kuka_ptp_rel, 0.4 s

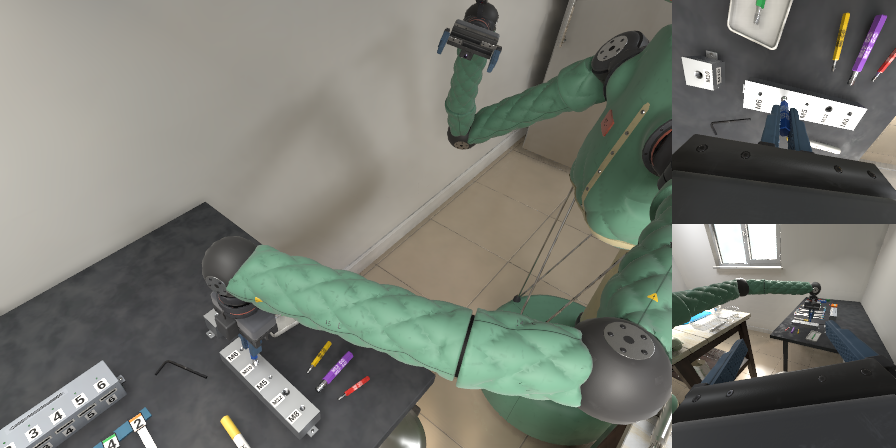R joints 39 25 -9 144 -95 70 -9, 513 -55 364, 23 97 -7, 95 -21 22, 110. L joints 96 59 -97 76 93 -88 72, 876 583 90, 0 0 -100, -82 57 0, 11. Torso joints 591. Camera 661 1010 798, 11 -73 -68, -99 -14 -1

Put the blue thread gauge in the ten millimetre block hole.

L: PTP_REL {A1 -0.30, A2 -0.11, A3 0.50, A4 -0.19, A5 -0.59, A6 -0.45, A7 -45.83}
L: GRIP(8.4)
